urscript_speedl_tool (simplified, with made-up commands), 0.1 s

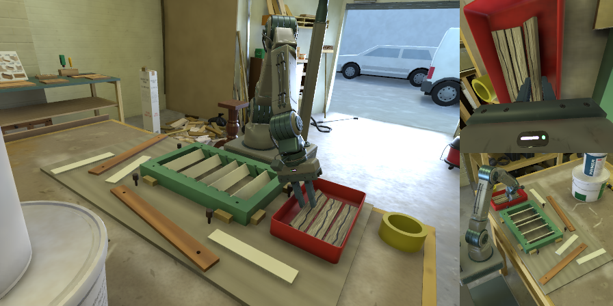R 235 412 625, 34 91 -24, -74 42 53, 22. Base. Camera 463, 2 40 92, 100 -4 0

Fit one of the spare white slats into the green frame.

speedl(in_tool([0.000, -0.042, -0.088, 0.00, 0.00, 0.00]), a=5)
rq_move(204)
set_base([0.000, 0.000, 0.00])
